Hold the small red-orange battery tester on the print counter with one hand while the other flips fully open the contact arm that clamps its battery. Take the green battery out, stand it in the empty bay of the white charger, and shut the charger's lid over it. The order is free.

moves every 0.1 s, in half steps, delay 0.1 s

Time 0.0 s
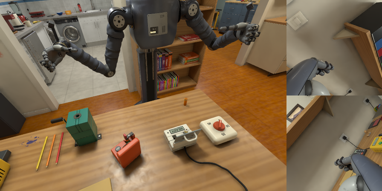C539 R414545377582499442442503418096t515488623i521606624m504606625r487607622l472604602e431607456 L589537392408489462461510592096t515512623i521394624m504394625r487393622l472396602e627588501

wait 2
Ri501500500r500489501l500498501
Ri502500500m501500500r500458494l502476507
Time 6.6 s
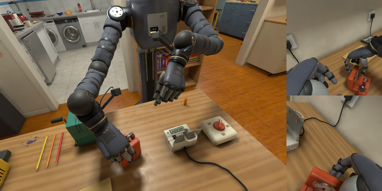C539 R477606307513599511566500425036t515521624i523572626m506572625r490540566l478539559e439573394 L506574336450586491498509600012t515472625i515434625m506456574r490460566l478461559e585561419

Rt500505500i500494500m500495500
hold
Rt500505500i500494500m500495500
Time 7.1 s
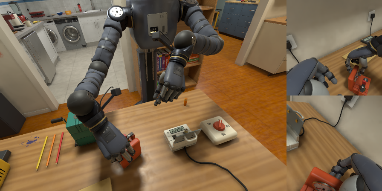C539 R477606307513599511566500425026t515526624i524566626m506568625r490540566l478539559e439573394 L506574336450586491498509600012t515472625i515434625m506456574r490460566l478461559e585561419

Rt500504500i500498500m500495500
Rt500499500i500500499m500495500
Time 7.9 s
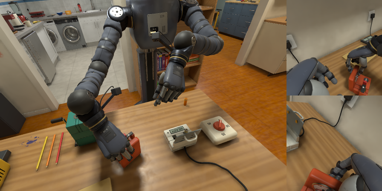C539 R477605308513599511565500424017t515530624i524561626m507562625r490540563l479539557e438574395 L505575336450586491498509600012t515472625i515434625m506456574r490460566l478461559e585561419

R512474520500526500500r500500497l500500498 L494522500e503496499
R516486525500534500500i497486495r500500497l500500498 L491530501e496504500
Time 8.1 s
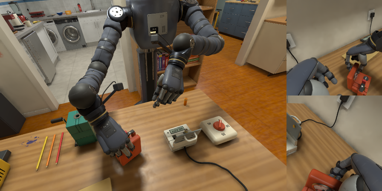C539 R478602309514599510559500419016t515530624i525561626m506562625r490540561l479539556e437574395 L505577336450586491498509600012t515472625i515434625m506456574r490460566l478461559e585560419

R518494526500536500500 L489534500e494506500
R520498527501536498500r500501497l500501498 L487538499e496500499
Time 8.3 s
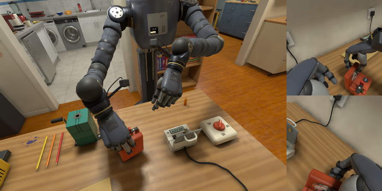C539 R480601312515599507545500411016t515530624i524561626m506562625r491540559l479539554e435579400 L503582336450586491498509600012t515472625i515434625m506456574r490460566l478461559e585560419

R521498528503536499500 L487542499e499496497
R521496528502538501500 L487540499e498490495
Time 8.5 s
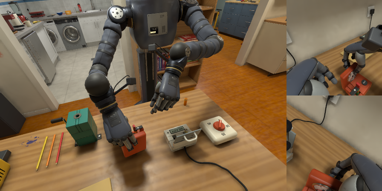C539 R482601314517598506536500407016t515530624i524561626m506562625r491541558l479540553e435581402 L502585336450586491498509600012t515472625i515434625m506456574r490460566l478461559e584560419

R519498529500538500500r499501499l500501499 L489536500502498501500e496488494
R518504526500534500500 L492528499e496488494
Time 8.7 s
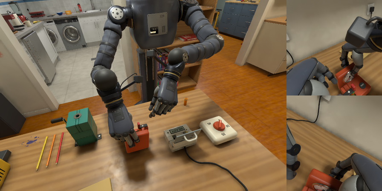C539 R485601318517598503518499402016t515530624i524561626m506562625r490541557l479541552e436585405 L501590336450586491497508600012t515472625i515434625m506456574r490460566l478461559e584559419

R517514524500530500500 L492524499500500500500e495492496
R511522515500522500500r500501499l500501499 L494520500e497494497
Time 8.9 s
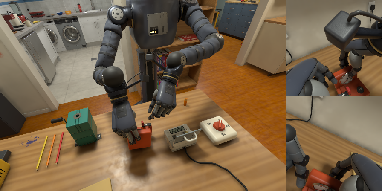C539 R486602320517598501510499400016t515530624i524561626m506562625r490542557l478541552e436586406 L500592336450586491497508600012t515472625i515434625m506456574r490460566l478461559e584558418

R507528509 L496514500e497494497
R503522503502502501500 L497508501e499496497
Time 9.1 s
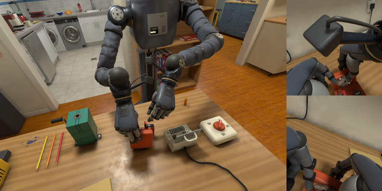C539 R487605321518598500502499400016t515530624i524561626m506562625r490542556l478542551e438590409 L499595335450586491497508600012t515472625i515434625m506456574r490460566l478461559e583557418

R499510502
L500502500
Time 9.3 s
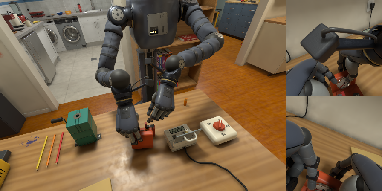C539 R487606321518598500502500400016t515530624i524561626m506562625r490542556l478542551e438590409 L499595336450586491497508600012t515472625i515434625m506456574r490460566l478461559e583557418

hold
hold
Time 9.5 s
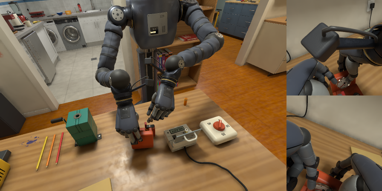C539 R487606322517598500502500400016t515530624i524561626m506562625r490542556l478542551e438590409 L499595335450586491497508600012t515472625i515434625m506456574r490460566l478461559e583557418

L496514500500498500500e498496499
L489528500500496500500e491494496
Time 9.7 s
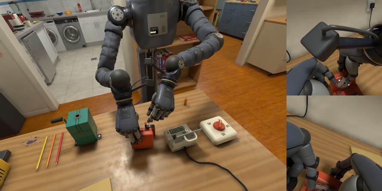C539 R487606322517598500502500400016t515530624i524561626m506562625r490542556l478542551e438590409 L499596335450586491497508600012t515472625i515434625m506456574r490460566l478461559e583557418

L486536499e484502498
L486536499500498500500
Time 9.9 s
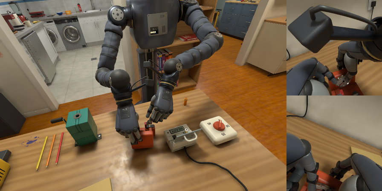C539 R487606322517598500502500400016t515530624i524561626m506562625r490542556l478542551e438590409 L497599335450586490495508600012t515472625i515434625m506456574r490460566l478461559e582556417

L490532498
L492524499
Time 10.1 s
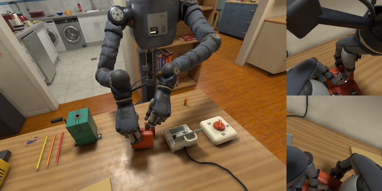C539 R487606322517598500502500400016t515530624i524561626m506562625r490542556l478542551e438590409 L496603335450586490495508600012t515472625i515434625m506456574r490460566l478461559e580558417

L496514500
hold
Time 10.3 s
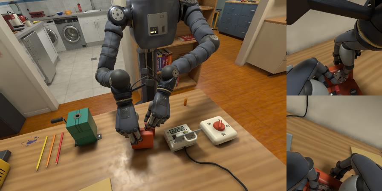C539 R487606322517598500502500400016t515530624i524561626m506562625r490542556l478542551e438590409 L495606335450586490495508600012t515472625i515434625m506456574r490460566l478461559e579559418

Rt504525491i497485494r500501500
hold
Lt500495500i500504500
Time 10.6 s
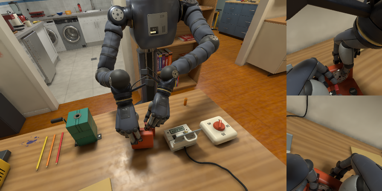C539 R487606322517598500502500400016t515530624i524561626m506562625r490543556l478542551e438590409 L495606335450586490495508600012t515472625i515434625m506456574r490460566l478461559e578560418

Lt500494500i500505500
Lt500494500i500505500
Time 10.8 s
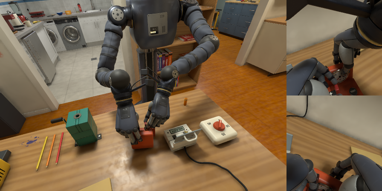C539 R487606322517598500502500400016t515530624i523561626m506562625r490543556l478542551e438590409 L495606335450586490495508600009t515470625i516436626m506456574r490460566l478461559e578560418

Lt500495500i500506500
Lt500499500i500506500
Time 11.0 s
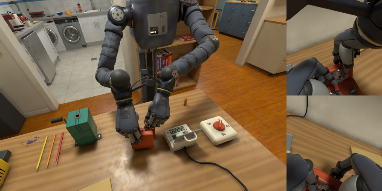C539 R487606322517598500503500400016t515530624i523561626m506562625r490543556l478542551e438590409 L495606335450586490495508600005t515467625i516439626m506456574r490460566l478461559e578560418

hold
Lt501493498i501506498r500500499
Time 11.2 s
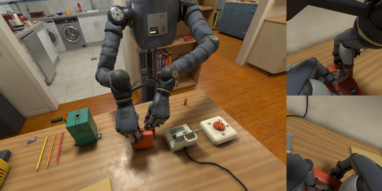C539 R487606322517598500503500400016t515530624i523561626m506562625r490543556l478542551e438590409 L495606335450586490495508600004t515467625i515441626m506456574r490460566l478461559e578560418

Lt501487496i502510496m500500497r500500497l501499498
L500500500t502483494i503514494
L503494499m500500497r500500497l501499497
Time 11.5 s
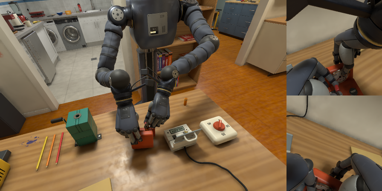C539 R487606322517598500503500400016t515530624i523561626m506562625r490543556l478542551e438590409 L495606335450586490495508600002t515466625i516442626m506456572r490460564l479461558e578560418

L505490498498502499500t501484495i502514495m500500497r500500497
L510484497m500500497r500500497l500500498
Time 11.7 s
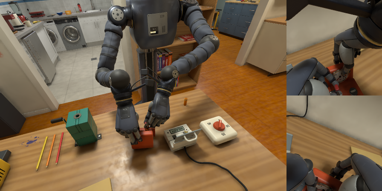C539 R487606322517598500502500400016t515530624i523561626m506562625r490543556l478542551e438590409 L496606335451586490495508600001t515465624i517442625m506456571r490460563l479460557e579559418

L513482499m500500497r500500497l500500498
L519482501
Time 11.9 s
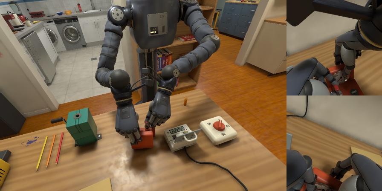C539 R487606321517598500502500400016t515530624i523561626m506562625r490543556l478542551e438590409 L496604335451586490496509599002t515466624i516442625m506456569r490460561l479460556e580559418

L521484502m500500497r500499497l500499498
Rt503525491i498484494m500490496 L525488501
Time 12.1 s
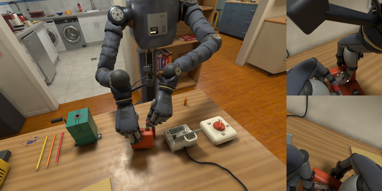C539 R487606321517598500502500400016t515530624i523561626m506561625r490543556l478542551e438590409 L498602335451586490496509599001t515465624i516442626m506456568r490460560l479460554e582558418

L528492500t501485495m500500497r499499498l500499498
L528496500
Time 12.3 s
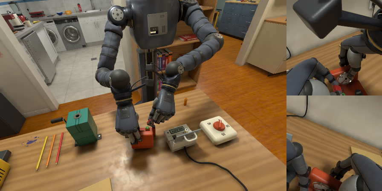C539 R487606322517598500502500400016t516530624i524561626m506561625r490543556l478542551e438590409 L501601335451586490496509599001t515465624i516441626m506456566r490459558l479459553e584558418

L528502500m500499498r500499498l500499498e523492502
L525508501
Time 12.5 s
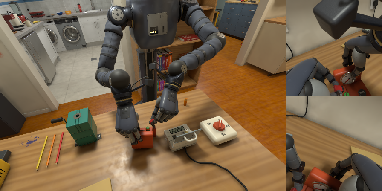C539 R487606322517598500502500400016t516530624i524561626m506561625r490543556l478542551e438590409 L503600335450586490496509599001t516465624i516441626m506456564r490459557l478459552e587557419

L523512502
L519516501
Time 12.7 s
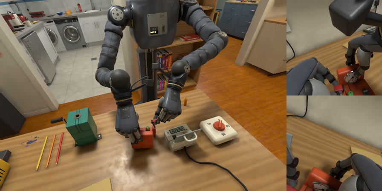C539 R487606322517598500502500400016t516530624i524561626m506561625r490543556l478542551e438590409 L506601335450586490496510599002t516465624i516441626m506455564r490458556l478458551e589557419

L513516501
L506514500
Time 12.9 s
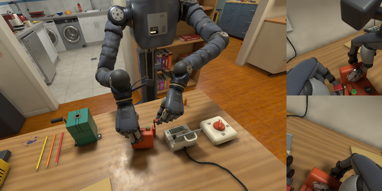C539 R487606322517598500502500400016t516530624i524561626m506561625r490543556l478542551e438590409 L508602335450586490496510599002t516465624i516441626m506455563r490458556l478458551e591557420

hold
hold
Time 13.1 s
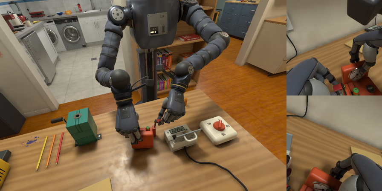C539 R487606322517598500502500400016t516530624i524561626m506561625r490543556l478542551e438590409 L509602335450586490496510599002t516465624i516441626m506455563r490458556l478458551e591557420

L497506501
L500500500500500500500
Rt501525491
L498502499
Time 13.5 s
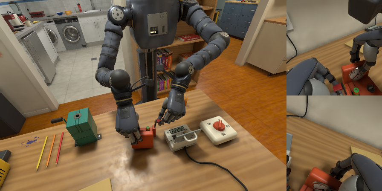C539 R487606322517598500502500400016t516530624i524561626m506561625r490543556l478542551e438590409 L510602335450586490496510599002t516465624i516441626m506455563r490458556l478458551e592557420

hold
L500500500
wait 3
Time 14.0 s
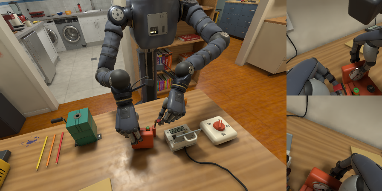C539 R487606322517598500502500400016t516530624i524561626m506561625r490543556l478542551e438590409 L510602335450586490496509599002t516465624i516441626m506455563r490458556l478458551e592557420

Lt499486496m500500499r499499500
L498504499t499493498i501507498
L497506501t500501500i500499500m500500501r500501500
L497508501t500501500i500498500m500500501r501501500
Lt500503500i499497500
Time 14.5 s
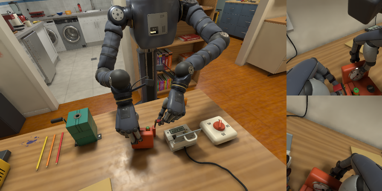C539 R487606322517598500502500400016t516530624i524561626m506561625r490543556l478542551e438590409 L510602335450586489496510599003t516466625i516440626m506455563r490458556l478458551e591558420

Lt500504500i499497500
Lt500507500i500493500m500500502r500501502l500501502
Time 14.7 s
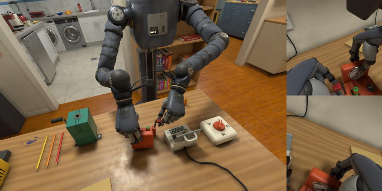C539 R487606322517598500502500400016t516530624i524561626m506561625r490543556l478542551e438590409 L509603335450586490496509599005t516467625i516439626m506455564r491458556l478458551e591558420

Li500495500m500503504r499501506l500501503
Lm500501504r499501505l501502506
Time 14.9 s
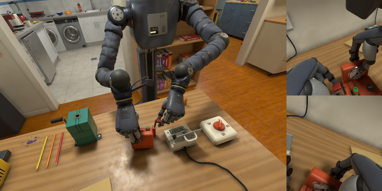C539 R487606322517598500502500400016t516530624i524561626m506561625r490543556l478542551e438590409 L509603335450586490496509599012t516472625i516434626m506455565r491459557l478459552e591558420

Lt499501500m500502505l500501504
Lr500500502l500500503
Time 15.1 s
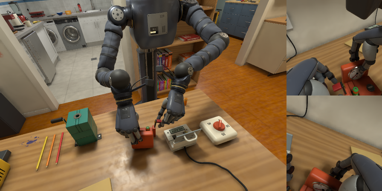C539 R487606322517598500502500400016t516530624i524561626m506561625r490543556l478542551e438590409 L509603335450586490496509599014t516473625i515433626m507457567r490459561l478459554e591558420

Lm500501504r500500502l500500502
Lr500500502
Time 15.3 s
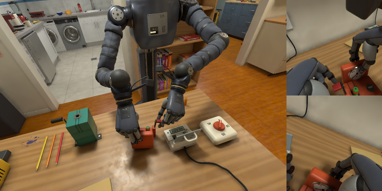C539 R487606322517598500502500400016t516530624i524561626m506561625r490543556l478542551e438590409 L509603335450586490496509599013t515474625i515433626m507458572r490460563l478460557e591558420

Lr500500502
Lm500499501r500500502l500500501
L500498500m500499501r500500502
Rt501525491m499491497 L500496500m500499501r500500502
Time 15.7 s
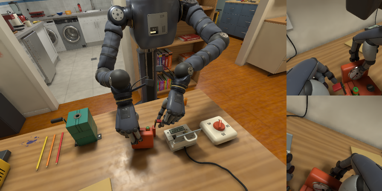C539 R487606322517598500502500400016t516530624i524561626m506561625r490543556l478542551e438590409 L509603335450586490496510599014t515474625i515433626m507458572r490460564l478460558e591558420

R501488498500498500500 L506484502m500499501l501501501
R499470497500496500500 L513466505501500498500
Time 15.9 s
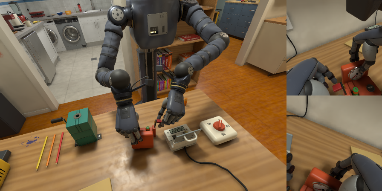C539 R487606322517598500502500400016t515530624i524561626m506561625r490543556l478542551e438590409 L509603335450586490496510599014t515474625i515433626m507457573r490460566l478460559e591558420

R494462489500486500500 L533454515497500492500
R488474482500474500500 L554454532489502483500
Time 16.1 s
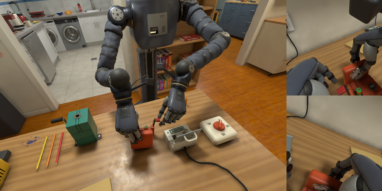C539 R487603321517599501505500400016t513530624i524560625m506562626r490543556l478542551e437588407 L511598336452587489496510599014t515474625i515433626m507457574r490460566l479461559e595555420

R483486476500466500500 L572462545486504475500e577468523
R480494473501464498500 L580472553484504470500e577466528
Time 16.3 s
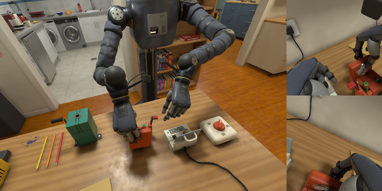C539 R486601319517599502513500401016t513530624i524560625m506562626r490543556l478542551e437586406 L516595339456589486497513599014t515474625i515433626m507457574r490460566l479461559e599554421

R479496470499462497500t505526491m500490496 L584476554483504467500
R480498473498462499500 L585478557483504466500
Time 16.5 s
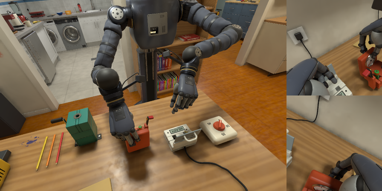C539 R484601317517598505526501404016t513530624i524560625m506562626r490543556l478542551e435583403 L525591344466592481500520598014t515474625i515433626m507457574r490460566l479461559e608550425

R480496473500462500500 L582478554483504467500
R480496473500462500500 L577482549484504470500e559472540
